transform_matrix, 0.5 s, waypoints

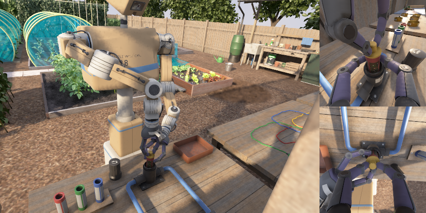R 440 -97 174, 1 0 -100, -6 -100 0, 15, tips 0 -16 146, 0 16 147. L 438 -92 133, 47 -81 -34, -87 -50 -1, 31, tips 0 25 146, 0 -23 147. Base. Camera 973 -485 730, -70 56 -44, 60 80 6
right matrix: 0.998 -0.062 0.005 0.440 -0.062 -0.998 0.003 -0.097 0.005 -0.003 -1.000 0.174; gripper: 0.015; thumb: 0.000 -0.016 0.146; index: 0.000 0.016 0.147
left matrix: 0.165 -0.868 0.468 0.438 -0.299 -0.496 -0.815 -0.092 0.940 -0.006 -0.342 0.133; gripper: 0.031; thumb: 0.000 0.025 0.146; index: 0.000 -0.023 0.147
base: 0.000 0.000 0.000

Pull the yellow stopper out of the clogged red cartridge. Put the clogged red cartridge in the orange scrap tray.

right matrix: 0.998 -0.061 0.006 0.440 -0.061 -0.998 0.002 -0.098 0.006 -0.003 -1.000 0.174; gripper: 0.000; thumb: 0.000 0.024 0.117; index: 0.000 -0.039 0.100
left matrix: 0.165 -0.868 0.468 0.437 -0.300 -0.497 -0.814 -0.092 0.939 -0.006 -0.343 0.135; gripper: 0.011; thumb: 0.000 -0.018 0.120; index: 0.000 0.033 0.104
